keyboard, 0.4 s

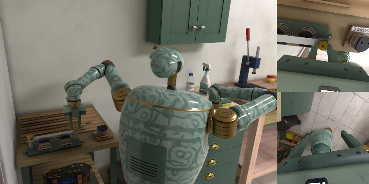R 429 628 1241, 0 100 0, 87 0 -49, 110. L -320 605 1156, 0 100 -2, 94 1 33, 29. Base. Camera 1564, 1 33 94, 100 -2 0

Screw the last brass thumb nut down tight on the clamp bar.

L> a1 e26 z11
